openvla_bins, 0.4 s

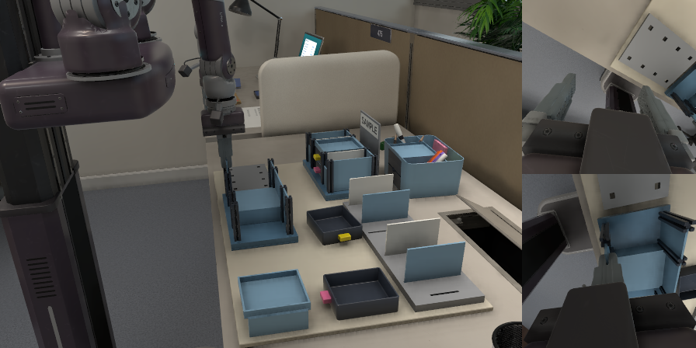R -82 -30 1135, 5 92 39, 99 -10 11, 2. L -124 -171 1354, 5 92 38, 47 31 -82, 94. Base. Camera 534, -5 -92 -39

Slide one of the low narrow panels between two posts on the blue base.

130 167 145 128 128 128 0 128 128 128 128 128 128 255 128 128 128
